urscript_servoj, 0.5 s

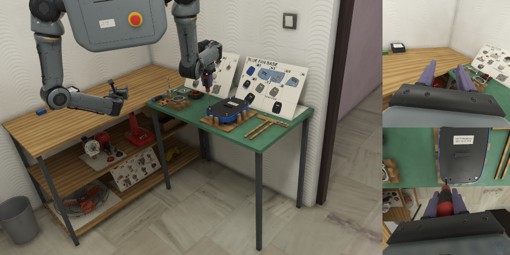R joints 8 -3 34 87 -70 -97 -98, 410 -359 237, -1 0 -100, -71 -71 1, 30. L joints -5 18 -55 80 52 9 -155, 458 118 272, 99 -8 -6, -8 -100 0, 50. Torso joints 746. Base. Camera -1214 -107 933, 86 -7 -51, -14 -98 -11
servoj([0.1365, -0.0467, 0.5984, 1.5245, -1.2301, -1.7001, -1.7157]) # right
rq_move(174) # right
servoj([-0.0808, 0.3128, -0.9651, 1.3963, 0.9065, 0.1527, -2.6980]) # left
rq_move(120) # left
set_torso([0.746])
set_base([0.000, 0.000, 0.0000])

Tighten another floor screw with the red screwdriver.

servoj([0.1357, -0.0340, 0.5894, 1.5129, -1.2258, -1.6871, -1.7086]) # right
rq_move(254) # right
